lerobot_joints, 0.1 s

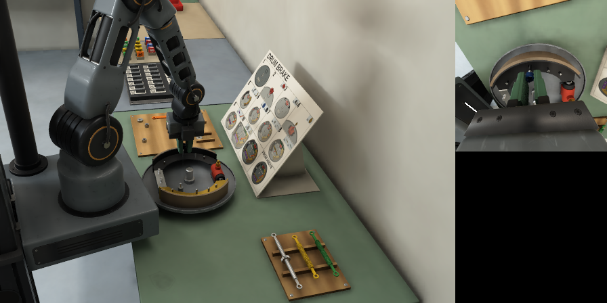R joints -25 19 137 16 21 -70, 344 151 92, 2 12 -99, 98 -19 0, 14. Torso joints 587. Base. Camera -72 -845 807, 41 72 -56, 89 -45 7
{"j1.pos": -24.5, "j2.pos": 18.6, "j3.pos": 136.7, "j4.pos": 16.4, "j5.pos": 21.4, "j6.pos": -69.8, "grip.pos": 14, "t1.pos": 587.4, "forward.pos": 0.0, "left.pos": 0.0, "turn_left.pos": 0.0}

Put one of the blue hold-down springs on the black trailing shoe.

{"j1.pos": -24.4, "j2.pos": 18.7, "j3.pos": 136.7, "j4.pos": 17.2, "j5.pos": 21.2, "j6.pos": -70.6, "grip.pos": 7, "t1.pos": 587.4, "forward.pos": 0.1, "left.pos": 0.0, "turn_left.pos": 0.0}
